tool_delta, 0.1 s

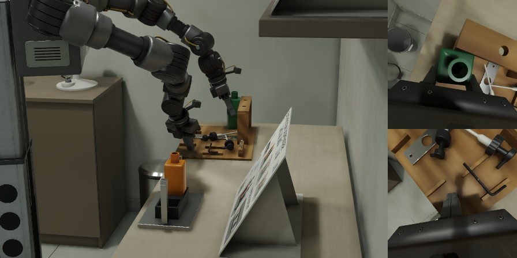R -20 709 2132, 26 89 38, 81 1 -58, 0. L 140 653 2400, 40 92 1, 1 1 -100, 53. Camera 733, 0 29 96, 100 1 0

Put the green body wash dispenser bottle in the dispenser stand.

R490503509499496499505 L502490502496500508489
